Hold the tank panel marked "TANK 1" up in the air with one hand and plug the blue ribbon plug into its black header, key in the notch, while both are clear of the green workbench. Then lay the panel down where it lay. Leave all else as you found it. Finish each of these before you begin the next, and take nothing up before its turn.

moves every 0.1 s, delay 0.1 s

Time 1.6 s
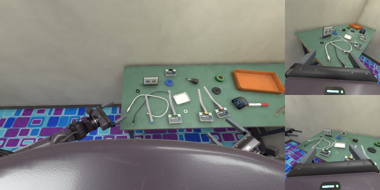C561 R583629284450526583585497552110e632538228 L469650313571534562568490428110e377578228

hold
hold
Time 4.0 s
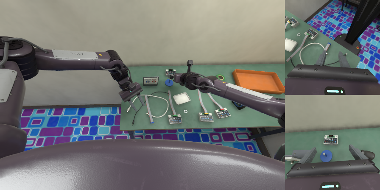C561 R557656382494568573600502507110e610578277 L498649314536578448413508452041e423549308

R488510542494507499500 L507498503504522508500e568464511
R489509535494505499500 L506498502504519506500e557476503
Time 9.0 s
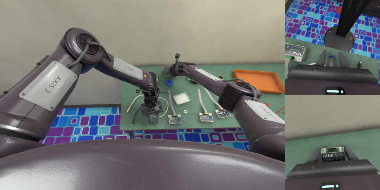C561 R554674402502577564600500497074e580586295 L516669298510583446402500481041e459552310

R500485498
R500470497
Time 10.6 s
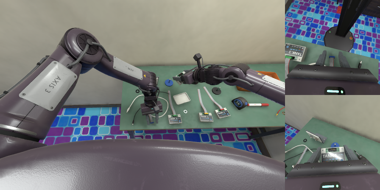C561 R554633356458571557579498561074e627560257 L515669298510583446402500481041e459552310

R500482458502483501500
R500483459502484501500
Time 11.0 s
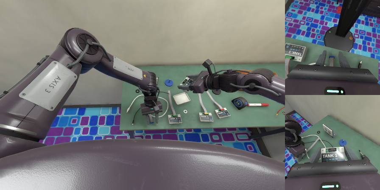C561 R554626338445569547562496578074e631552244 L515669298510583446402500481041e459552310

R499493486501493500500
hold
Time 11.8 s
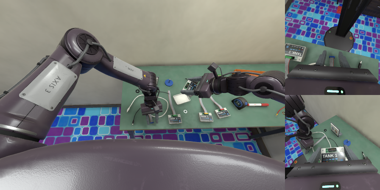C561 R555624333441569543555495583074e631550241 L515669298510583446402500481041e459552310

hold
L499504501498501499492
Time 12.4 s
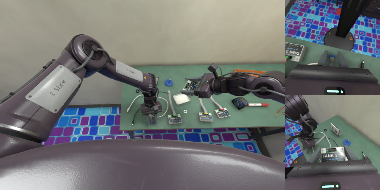C561 R555624333441569543555495583074e631550241 L515673299511581443402500482033e461557309

L499501499500500500500
hold
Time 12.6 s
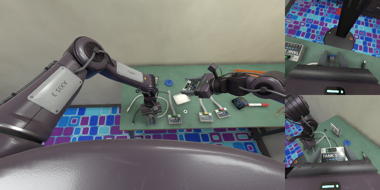C561 R555624333441569543555495583074e631550241 L515674299511581443402500482033e461557309

L499499499500500500468
L499499499
hold
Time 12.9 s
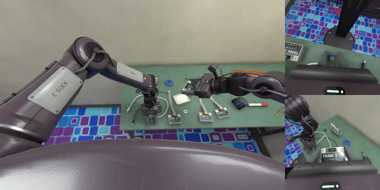C561 R555624333441569543555495583074e631550241 L515674299511581443402500482027e461557309

hold
hold
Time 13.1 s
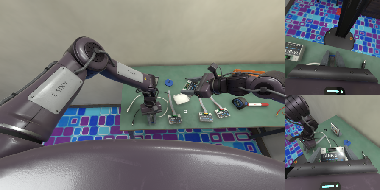C561 R555624333441569543555495583074e631550241 L515674299511581443402500482021e461557309

hold
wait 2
L499486499
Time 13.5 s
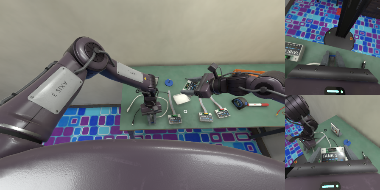C561 R555624333441569543555495583074e631550241 L515674299511581443402500482021e461557309

L499471499
L499459499
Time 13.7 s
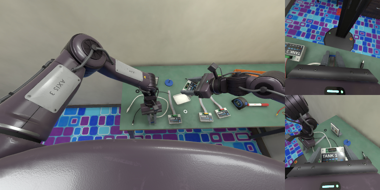C561 R555624333441569543555495583074e631550241 L515668299511582443402500481021e459552310

L500453499499499500500
R499499499 L502451503499497500500
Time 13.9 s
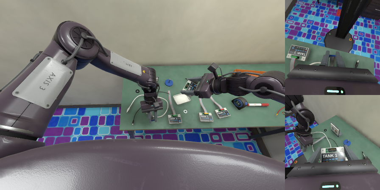C561 R555624333441569543555495583074e631550241 L515657299512582443402501481021e456545311

L505452508498495499500e485476500
L511455515497491498500e484485500
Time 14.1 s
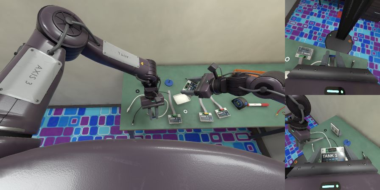C561 R555624333441569543555495583074e631550241 L517647301514581443403501477021e452539311

L516459521497487497500
L518465525496485496500
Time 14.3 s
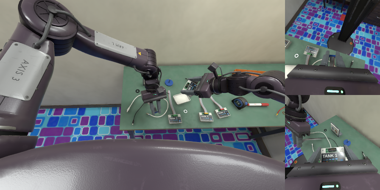C561 R555623333441569543555495583074e631550241 L520637306521579443405502468021e448536311

L519470527496484496500
L520472526496484496500
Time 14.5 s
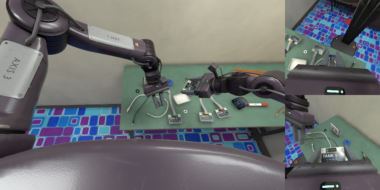C561 R555623333441569543555495583074e632550241 L525631312531577444410504456021e445536311

L520472527497484496500
L520472527497484496500
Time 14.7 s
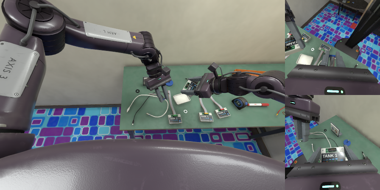C561 R555623333441569543555495583074e632550241 L530625318539574446416505446021e443537311

L520472528497484496500
L520472528496483496500
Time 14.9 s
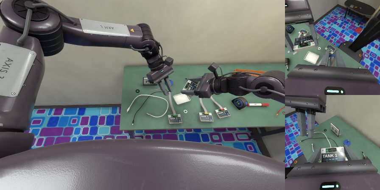C561 R555623333441569543555495583074e632550241 L534618324548572449424505436021e442537311

L520473527496483496500
L525476523497484496500
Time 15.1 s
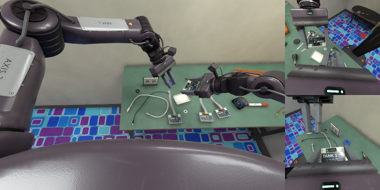C561 R555623333441569543555495583074e632550241 L539613331556569454433505426021e441539311

L530482516497486497500
L533496501498490498500
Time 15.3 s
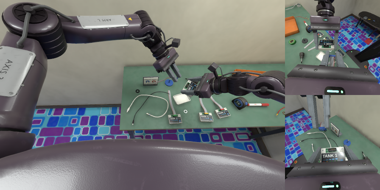C561 R555623333441569543555495583074e632550241 L546608335562566459441504419021e444540312

L533508487
L526511484
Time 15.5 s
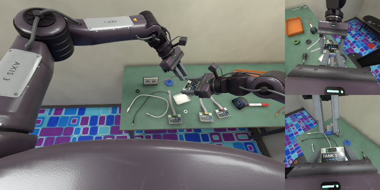C561 R555623333441569543555495583074e632550241 L553610333564566460444504417021e447543312

L516509488
L506504493
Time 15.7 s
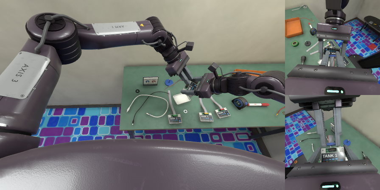C561 R555623333441569543555495583074e631550241 L557612330564566461444504417021e449545312

L500501497
hold
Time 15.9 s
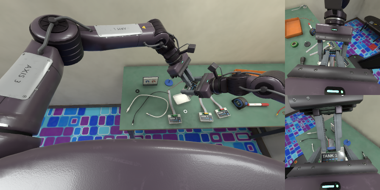C561 R554623333441569543555495583074e631550241 L558613330564566461445505417021e450545312

hold
hold
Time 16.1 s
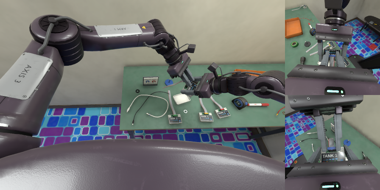C561 R555623333441569543555495583074e632550241 L558613330564566461445505417021e450545312

hold
hold
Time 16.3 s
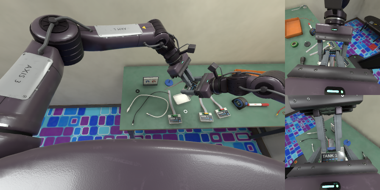C561 R555623333441569543555495583074e631550241 L558613330564566461444505417021e450545312

hold
hold
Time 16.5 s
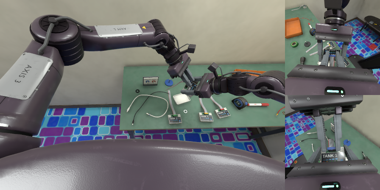C561 R555623333441569543555495583074e631550241 L558613330564566461444505417021e450545312

L499502499500501500500
L499504499500502500500
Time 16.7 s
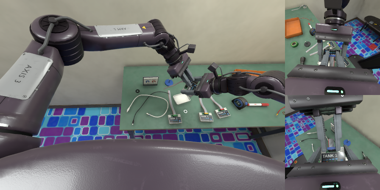C561 R555623333441569543555495583074e632550241 L558613330564566460444505417021e451545312

L500504499
L499502499
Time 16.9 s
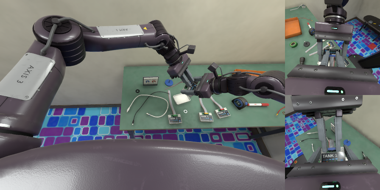C561 R555623333441569543555495583074e631550241 L558614330564566459443504418021e452546312

hold
hold
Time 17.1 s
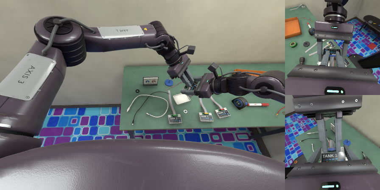C561 R555623333441569543555495583074e631550241 L558615330564566459443504418021e452546312

hold
hold
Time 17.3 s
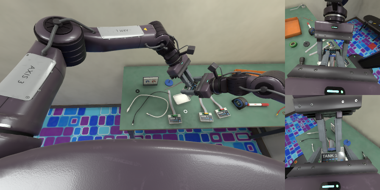C561 R555623333441569543555495583074e631550241 L558615330564566459443504418021e452546312

hold
hold
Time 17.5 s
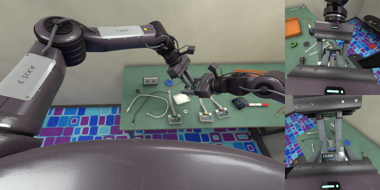C561 R555623333441569543555495583074e631550241 L558615330564566459443504418021e452546312

hold
hold
L499501499
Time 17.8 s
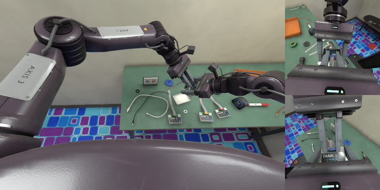C561 R555623333441569543555495583074e631550241 L558615330564566459443504418021e452546312

L499502499
L499503499
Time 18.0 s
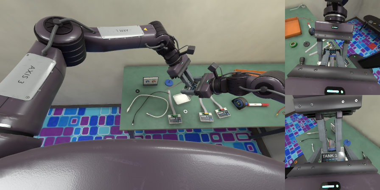C561 R555623333441569543555495583074e631550241 L558615330564566459443504418021e452546312

L499503499
L498503499
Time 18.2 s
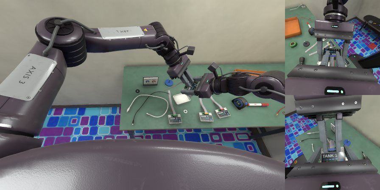C561 R555624333441569543555495583074e631550241 L558616330564565459443504418021e452547312

L498504499
L498505499500500500500
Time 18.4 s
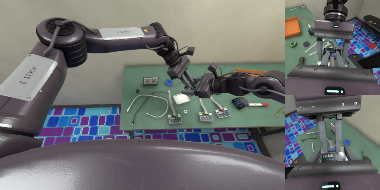C561 R555624333441569543555495583074e631550241 L558616330564565459443505418021e452547311

L498506499
L498508499
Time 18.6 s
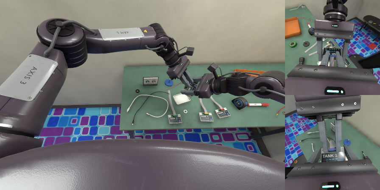C561 R555624333442569543555495583074e631551241 L558617330564565459443505418021e452547311

L498509499
L498509500
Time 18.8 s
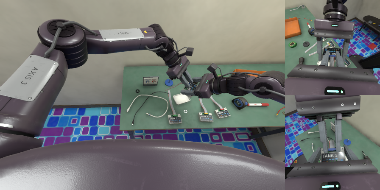C561 R555625333442569543556496583074e631551242 L558617330564564458442505418021e452548311

L497510500
hold
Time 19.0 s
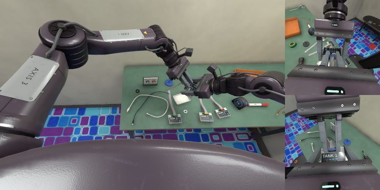C561 R555625333442570543556496583074e631551242 L558618331564564458442505418021e453548311

L498507499
hold
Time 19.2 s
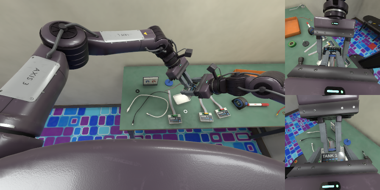C561 R555625333442569543556495583074e631551242 L558619331564564458442504418021e453548311

hold
L498502499
L499499498
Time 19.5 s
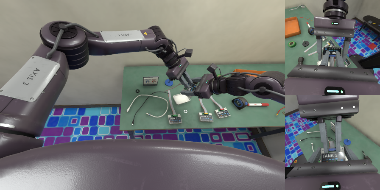C561 R555625333442569543555495583074e631551242 L558619331564565458442504418021e452548311

L499496498
L499495498
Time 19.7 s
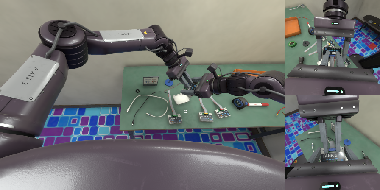C561 R555624333441569543555495583074e631550241 L558618331564565459443505418021e452547311

L500496497
L500497497
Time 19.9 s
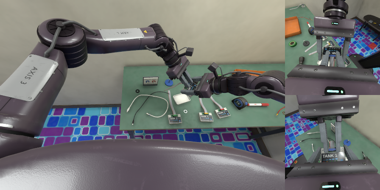C561 R555623333441569543555495583074e631550241 L558617331564566459443505418021e452547312

L500497498
hold
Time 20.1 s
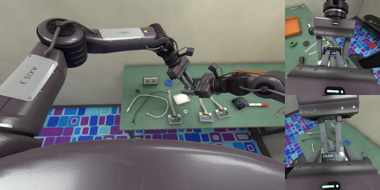C561 R555623333441568543555495583074e631550241 L558617331563566459443504418021e452547311

hold
L499499498
L499500498500500499515
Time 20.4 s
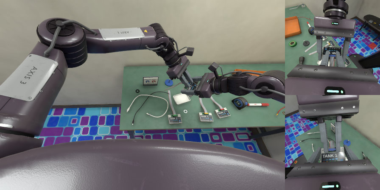C561 R555623333441568543555495583074e631550241 L558617331563566459443504418021e452547311

L499501498
L499500498
